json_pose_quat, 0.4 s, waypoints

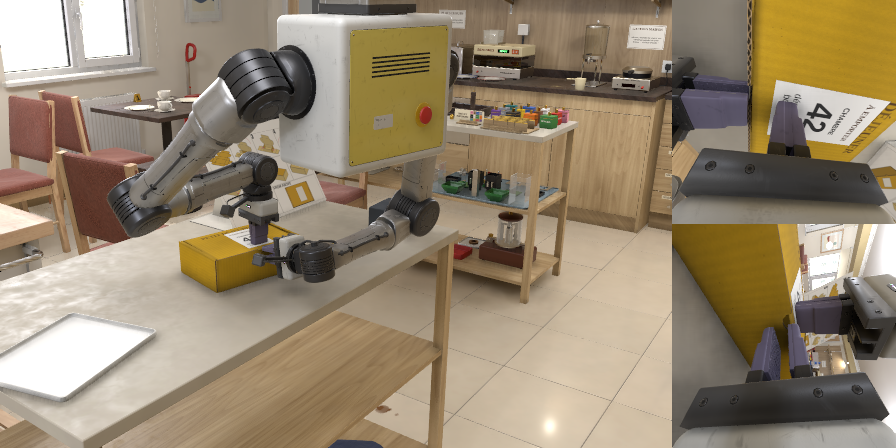R 289 15 70, 99 -4 -15, 15 -1 99, 13. L 341 13 91, 1 0 -100, 100 -4 2, 0. Base. Camera -955 973 665, 69 -65 -32, -68 -73 0
{"right": {"position": [0.289, 0.015, 0.070], "rotation": [0.470, 0.549, 0.524, 0.450], "gripper": 0.013}, "left": {"position": [0.341, 0.013, 0.091], "rotation": [0.005, 0.720, 0.694, 0.005], "gripper": 0.000}, "base": [0.000, 0.000, 0.000]}

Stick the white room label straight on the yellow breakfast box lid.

{"right": {"position": [0.290, 0.016, 0.069], "rotation": [0.470, 0.550, 0.524, 0.450]}, "left": {"position": [0.332, 0.014, 0.089], "rotation": [0.000, 0.721, 0.693, 0.001]}}
